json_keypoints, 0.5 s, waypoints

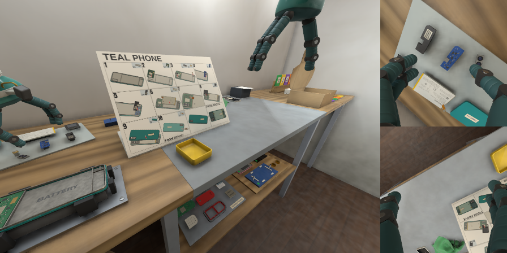R 509 -282 232, 0 0 -100, 0 100 0, 126, tips 0 -75 146, 12 74 147, -12 74 147. L 579 379 62, 23 -8 -97, -92 30 -25, 78, tips 0 48 145, 12 -47 147, -12 -47 147. Base. Camera 198 -12 227, 90 -12 -43, -13 -99 0
{"right": {"points": [509.1, -281.8, 352.4, 509.4, -354.9, 232.5, 509.4, -208.8, 232.4], "thumb": [0.0, -74.9, 145.6], "index": [11.5, 73.6, 146.7], "middle": [-11.5, 73.6, 146.7]}, "left": {"points": [551.5, 388.4, 178.1, 534.3, 394.0, 49.7, 624.7, 364.0, 73.9], "thumb": [0.0, 48.4, 145.3], "index": [11.5, -47.0, 147.0], "middle": [-11.5, -46.9, 146.7]}, "base": [0.0, 0.0, 0.000]}

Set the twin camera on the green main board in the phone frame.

{"right": {"points": [509.5, -281.6, 351.7, 509.6, -354.7, 231.7, 509.6, -208.6, 231.7]}, "left": {"points": [556.5, 385.9, 150.4, 539.2, 391.6, 22.1, 629.6, 361.6, 46.2], "thumb": [0.0, 48.5, 145.2], "index": [11.5, -46.9, 147.1], "middle": [-11.5, -46.6, 146.7]}, "base": [-0.1, 0.0, 0.000]}
